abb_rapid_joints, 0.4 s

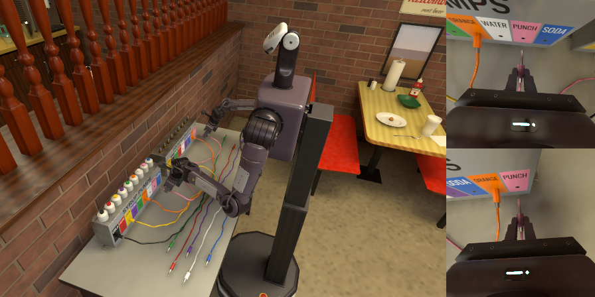R joints 9 44 -13 75 -45 -33 58, 536 -411 841, 42 1 -91, 2 -100 0, 13. L joints 5 14 -29 89 -4 -65 37, 522 124 841, 42 1 -91, 3 -100 0, 13. Torso joints 861. Base. Camera -48 1010 1878, 24 -76 -60, -94 -34 5
T_ROB_R: MoveAbsJ [8.6,44.0,-13.3,75.4,-44.9,-33.5,58.3], vmax, fine, tool0;
T_ROB_R: g_MoveTo 13.1;
T_ROB_L: MoveAbsJ [5.2,14.4,-29.0,89.3,-4.0,-65.3,37.1], vmax, fine, tool0;
T_ROB_L: g_MoveTo 13.2;
Set_torso [860.9];
Set_base [0.0,0.0,0.0];

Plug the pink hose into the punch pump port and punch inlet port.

T_ROB_R: MoveAbsJ [15.8,41.4,-15.1,68.5,-48.8,-35.5,57.3], vmax, fine, tool0;
T_ROB_R: g_MoveTo 0.1;
T_ROB_L: MoveAbsJ [9.6,8.3,-22.5,83.2,-10.6,-71.4,35.0], vmax, fine, tool0;
T_ROB_L: g_MoveTo 0.0;
Set_base [0.1,0.0,0.0];
